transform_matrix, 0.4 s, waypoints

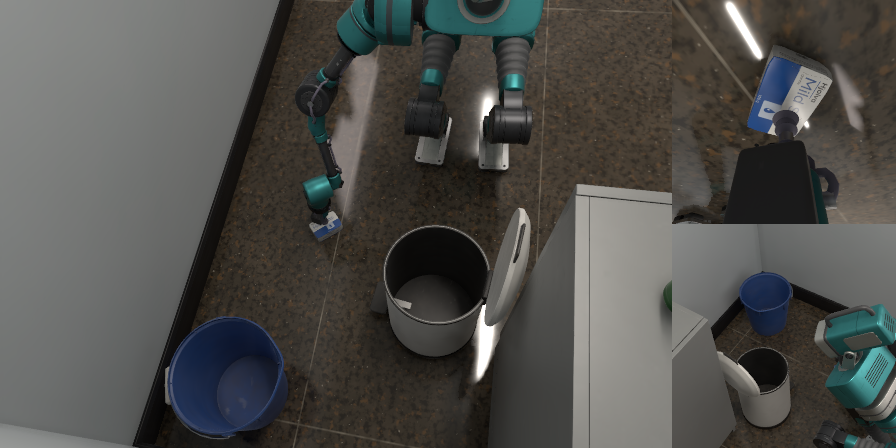R 367 -392 52, 3 -1 -100, -22 -98 0, 0. Camera 1072 -13 1546, -42 -20 -89, -19 97 -13
matrix: 0.975 -0.218 0.034 0.367 -0.218 -0.976 -0.006 -0.392 0.035 -0.001 -0.999 0.052; gripper: 0.000

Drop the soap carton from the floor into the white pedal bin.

matrix: 0.975 -0.219 0.043 0.366 -0.217 -0.975 -0.037 -0.392 0.050 0.026 -0.998 0.030
